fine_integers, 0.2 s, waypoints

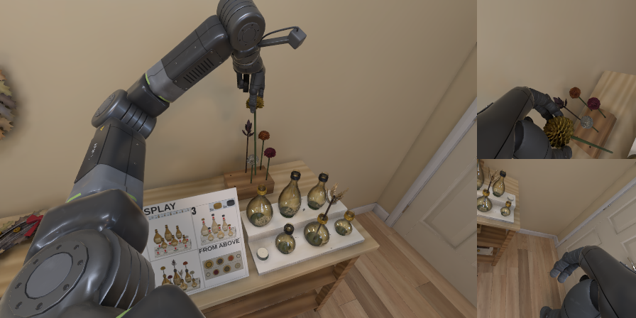R 346 -397 1265, 0 0 -100, 90 43 0, 43, tips 15 18 124, 24 76 126, 7 76 125, -10 40 66, -21 39 60. L 472 387 1289, 3 1 -100, -87 -49 -3, 38, tips 15 -20 124, 24 -73 125, 6 -74 125, -10 -40 64, -21 -39 58. Base. Head 43 37. Camera 54 59 1496, 58 55 -60, 68 -73 0
34648,-39727,126534,16759,26569,-2,4331,1512,1773,12446,2388,7610,12558,665,7598,12514,-1007,4015,6607,-2098,3892,5962,47220,38723,128942,-26927,15686,-346,3824,1476,-2012,12439,2378,-7315,12548,621,-7357,12530,-953,-4029,6450,-2113,-3938,5809,0,0,0,7508,6451

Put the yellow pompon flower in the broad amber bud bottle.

34659,-39748,126549,16758,26567,11,4336,1524,1836,12456,2377,7541,12555,662,7601,12510,-1014,4060,6586,-2133,3913,5894,45354,34129,131975,-26995,15668,-432,3581,1577,-2112,12439,2363,-7124,12518,621,-7283,12524,-963,-4010,6390,-2098,-3964,5764,2,0,0,7506,6451
